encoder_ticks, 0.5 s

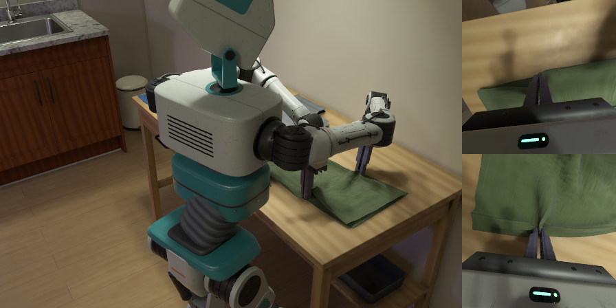R joints 81 19 -93 48 93 -90 -147, 564 -188 824, -19 1 -98, 7 100 0, 7. L joints 94 -12 -110 90 -86 69 84, 322 -121 826, 1 0 -100, 27 96 0, 4. Torso joints 351. Base. Camera -774 -798 1771, 62 58 -53, 67 -74 -2
2973,2260,994,2596,3111,1028,378,7,3122,1916,795,3071,1072,2832,3009,4,351,0,0,2048

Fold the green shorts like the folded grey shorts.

3017,2310,981,2700,3125,1035,470,7,3155,1926,831,3087,1104,2864,3005,0,350,0,0,2048
